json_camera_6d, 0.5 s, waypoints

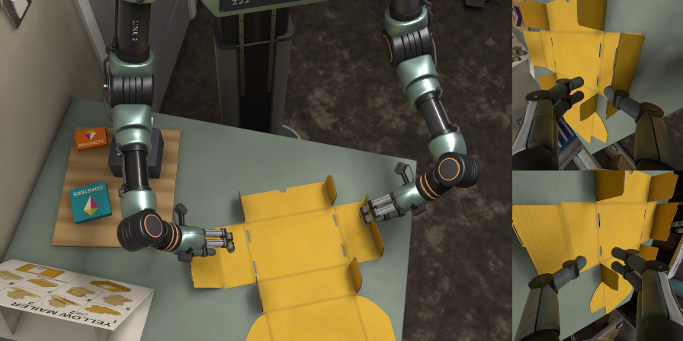R -86 179 1231, 60 25 76, 78 -39 -48, 35, tips 0 -25 145, 12 28 147, -12 28 147. L 279 112 1265, -60 48 64, 76 11 64, 28, tips 0 18 143, 12 -28 147, -12 -28 147. Base. Camera 1278, 1 -44 -90
{"right": {"position": [-0.086, 0.179, 1.231], "rotation": [-0.174, -0.884, 0.433, 0.783, -0.391, -0.484], "gripper": 0.035, "thumb": [0.000, -0.025, 0.145], "index": [0.012, 0.028, 0.147], "middle": [-0.012, 0.028, 0.147]}, "left": {"position": [0.279, 0.112, 1.265], "rotation": [-0.234, -0.872, 0.430, 0.763, 0.110, 0.638], "gripper": 0.028, "thumb": [0.000, 0.018, 0.143], "index": [0.012, -0.028, 0.147], "middle": [-0.012, -0.028, 0.147]}, "base": [0.000, 0.000, 0.000]}

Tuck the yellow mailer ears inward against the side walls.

{"right": {"position": [-0.086, 0.179, 1.231], "rotation": [-0.174, -0.884, 0.434, 0.781, -0.392, -0.486], "gripper": 0.040, "thumb": [0.000, -0.029, 0.145], "index": [0.012, 0.028, 0.147], "middle": [-0.012, 0.028, 0.147]}, "left": {"position": [0.279, 0.113, 1.268], "rotation": [-0.234, -0.872, 0.430, 0.761, 0.110, 0.639], "gripper": 0.050, "thumb": [0.000, 0.040, 0.148], "index": [0.012, -0.028, 0.147], "middle": [-0.012, -0.028, 0.147]}, "base": [0.000, 0.000, 0.000]}
